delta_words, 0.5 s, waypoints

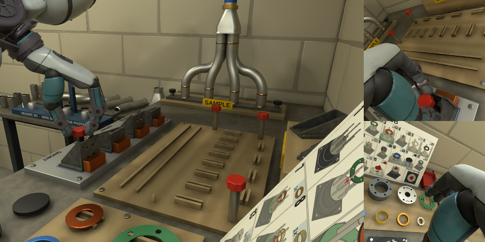R -342 -27 209, 0 100 0, 70 0 -71, 119, tips 21 -14 152, 30 130 154, 6 130 155. L -215 200 523, 0 100 1, -89 1 -45, 20, tips 22 -36 153, 34 -77 154, 9 -76 154. Base. Camera 295, 1 33 94, 100 -2 0

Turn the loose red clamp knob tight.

R left 1 cw 1 L right 0 cw 54 tipleft 1 close 15t502476492i498512496m499512495 B500500500
